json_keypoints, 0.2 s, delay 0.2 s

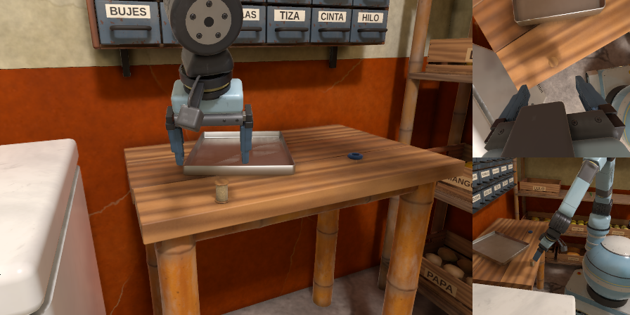R 339 624 114, 42 0 -91, 0 -100 0, 94. Camera -158 596 267, 95 -2 -31, -3 -100 -2
{"arm": {"points": [288.7, 624.2, 222.9, 339.1, 681.1, 114.0, 339.0, 567.1, 114.0]}}

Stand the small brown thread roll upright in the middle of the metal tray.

{"arm": {"points": [310.3, 621.0, 180.5, 370.3, 677.9, 76.5, 370.2, 563.9, 76.6]}}
